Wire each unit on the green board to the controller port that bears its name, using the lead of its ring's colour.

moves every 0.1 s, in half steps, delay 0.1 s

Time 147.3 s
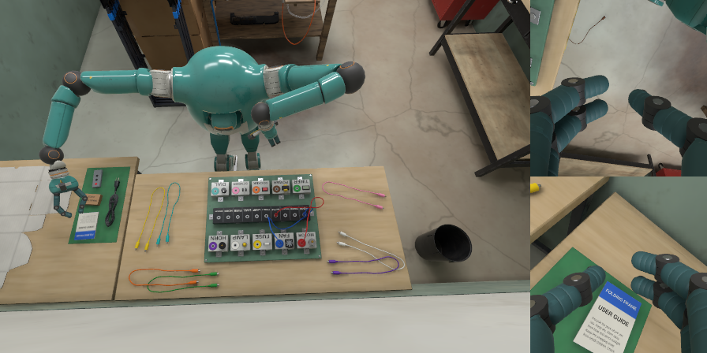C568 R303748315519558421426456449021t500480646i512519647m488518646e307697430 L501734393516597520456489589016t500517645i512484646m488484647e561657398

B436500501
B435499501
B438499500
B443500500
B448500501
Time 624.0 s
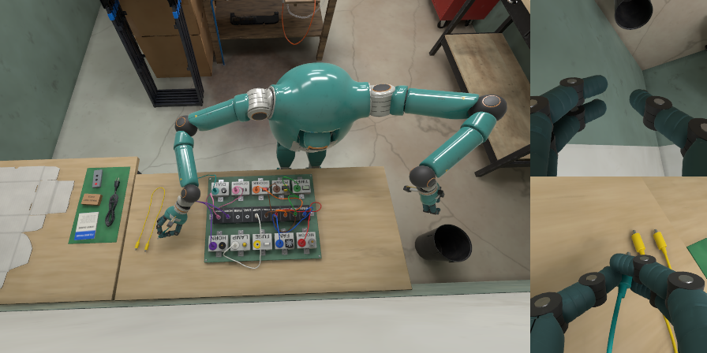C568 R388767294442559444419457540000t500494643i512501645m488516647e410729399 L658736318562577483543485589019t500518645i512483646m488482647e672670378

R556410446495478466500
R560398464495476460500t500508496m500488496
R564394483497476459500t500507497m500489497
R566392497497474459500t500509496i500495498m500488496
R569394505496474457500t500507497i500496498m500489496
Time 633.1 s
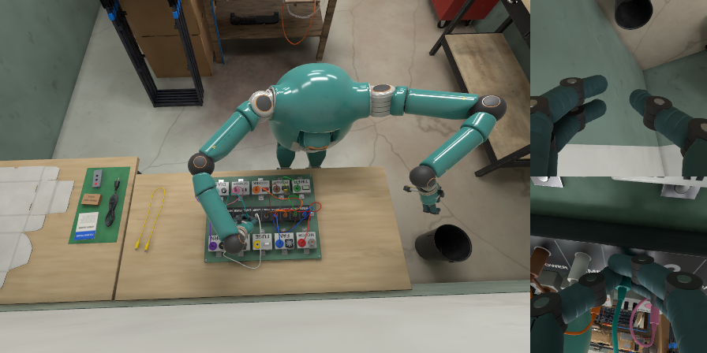C568 R475769312513582556402520494000t500494643i512500644m488518648e437707345 L658736318562577483543485589019t500518645i512483646m488482647e673670378

Rt500492501i500514501m500505499
Rt500491503i500515503m500502500
Rt500491502i500513502m500498499
Rt500494502i500508502m500496500
Ri500507502
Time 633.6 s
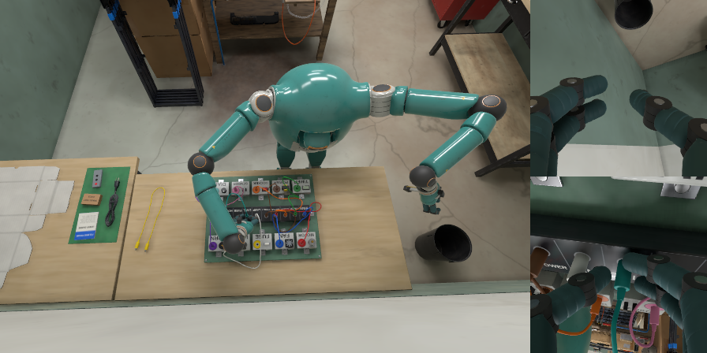C568 R475769312513582556402520494015t500484644i512512645m488520647e437707345 L658736318562577483543485589019t500518645i512483646m488482647e673670378

Ri500507502m500498500
Ri500508502
Ri500508502
Ri500509502
R499500498i500509503
R497484492i500509503
R494460483i500508503
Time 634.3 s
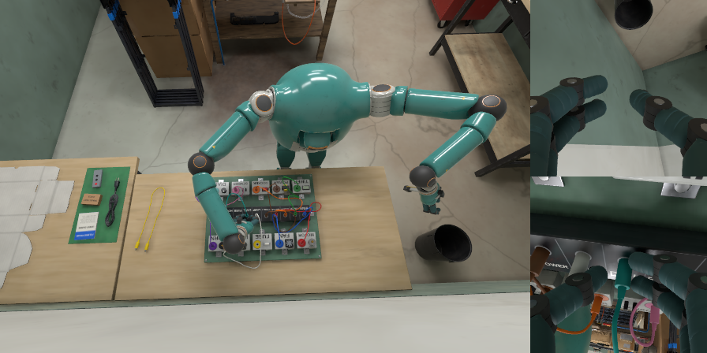C568 R475768311513582556402520494019t500482645i512518647m488518647e437707345 L658736318562577483543485589019t500518645i512483646m488482647e673670378

R491434472498500501500i500501500
R483416461492500501500t500498501i500497499m500501500e514446491
R469410449469504502500t500498500i500496498e491432511
R449414441447508505500t500499500e462434544
R427432444434510505500
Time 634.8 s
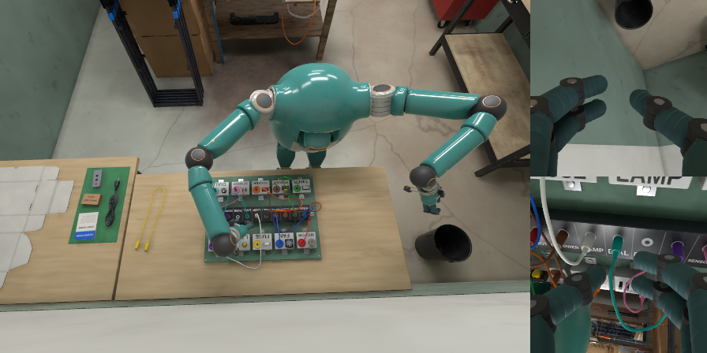C568 R469748300513590541402518493021t500480646i512520647m488518647e438696345 L658736318562577483543485589019t500518645i512483646m488482647e673670378

R410446450430512504500i500499500
R395468461428512505500
R386486472429510507500
R380498481432506512500
R377502484435502521500
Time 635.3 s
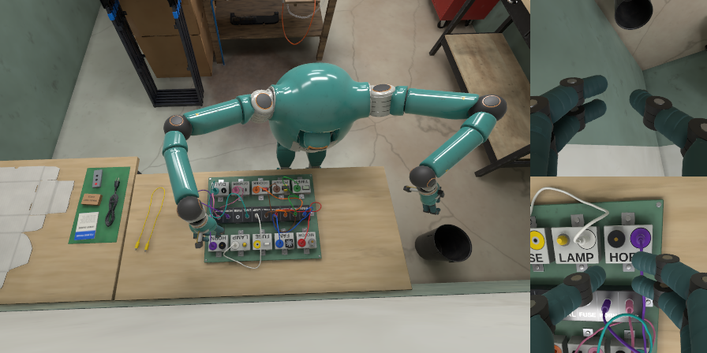C568 R441739288508597475400507494021t500480645i512519647m488519647e419687370 L658736318562577483543485589019t500518645i512483646m488482647e673670378

R377506486447498538500
R377512486461494555500
R382522486471494564500
R383530490475496565500
R385540496477498558500
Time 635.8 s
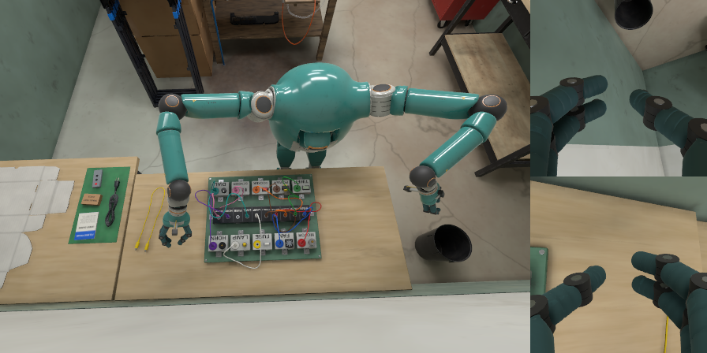C568 R406741283471574439408460495021t500480645i512519647m488519647e413684390 L658736318562577483543485589019t500518645i512483646m488482647e673670378

R386550500480496542500
R388564505484492514500
R396570511488488489500
R432548510493490485500
R470522504497494491500
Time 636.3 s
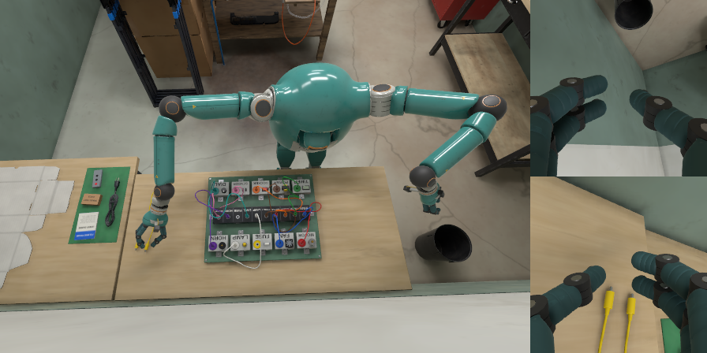C568 R379754283462557427418442497021t500480645i512519647m488519647e412687391 L658736318562577483543485589019t500518645i512483646m488482647e673670378

R489508499498498494500
R492508501499498496500
R490510501
R490510501499498496500
R490510501
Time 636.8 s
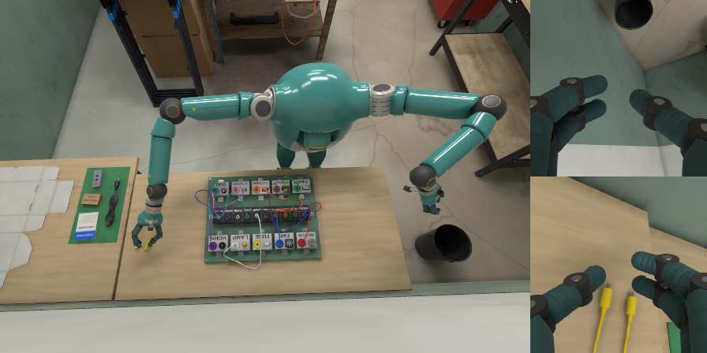C568 R373759284469557424415447495021t500480645i512519647m488519647e411689390 L658736318562577483543485589019t500518645i512483646m488482647e673670378

R492510501501498496500
R490510501501498496500
R489508499499498496500e507496489
R492514501499498496500e506494481
R493510498499498496500e510492478
